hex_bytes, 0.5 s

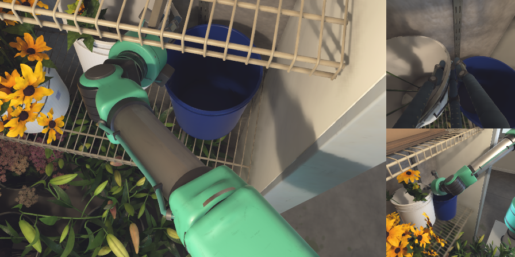R -53 702 504, 30 49 82, 85 -53 1, 29. Camera 1065, 1 94 34, 100 -1 0

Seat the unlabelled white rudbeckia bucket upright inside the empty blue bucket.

8FB8D56F674980384AFFA
